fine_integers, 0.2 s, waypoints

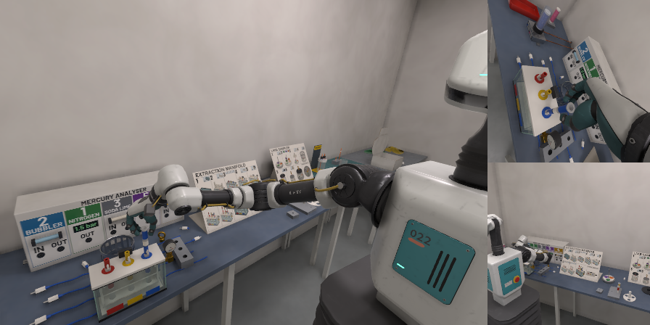R 440 -564 231, -8 -13 -99, 80 -61 1, 25, tips 15 27 125, 24 66 125, 7 67 125, -10 42 58, -22 41 53. Base. Camera 493 89 685, -49 -81 -33, -86 50 7
43953,-56441,23075,27394,13567,-1961,2495,1459,2680,12456,2414,6614,12520,664,6736,12488,-1001,4168,5772,-2167,4075,5253,0,0,0

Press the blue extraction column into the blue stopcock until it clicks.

43961,-56505,24500,27409,13572,-1951,2704,1460,2694,12452,2409,6653,12516,676,6669,12486,-1002,4115,6394,-2115,3970,5769,-4,12,16
